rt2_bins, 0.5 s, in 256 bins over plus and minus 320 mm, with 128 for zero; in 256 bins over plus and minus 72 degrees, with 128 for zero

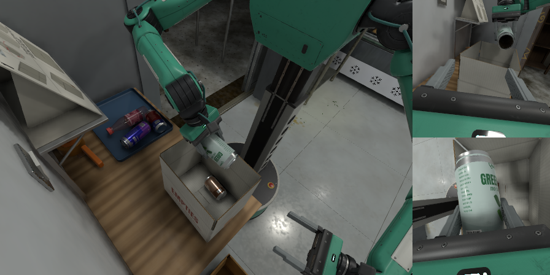R 485 59 1125, -24 38 -89, 97 6 -24, 63. L 516 359 1106, 23 -97 0, -97 -23 0, 90. Base. Camera 794 288 1667, -47 -39 -79, -72 69 9

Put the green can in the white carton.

0 123 150 98 111 131 123 113 128 128 128 128 128 128 47 128 128 128
